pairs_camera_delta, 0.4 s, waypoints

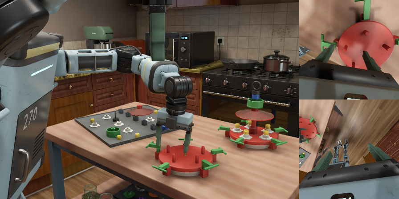R 12 -88 525, 2 97 25, 2 25 -97, 110. L 77 156 1014, -8 95 30, 91 19 -38, 89. Base. Camera 473, -2 -97 -25

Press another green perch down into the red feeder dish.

R: position x=-1 y=-1 z=+0 rotation rx=+0.2 ry=+0.0 rz=+0.1 | L: position x=-1 y=+17 z=+6 rotation rx=-1.8 ry=+1.2 rz=-4.4 grip=+1 | base forward=+0 left=+0 turn_left=+0.0
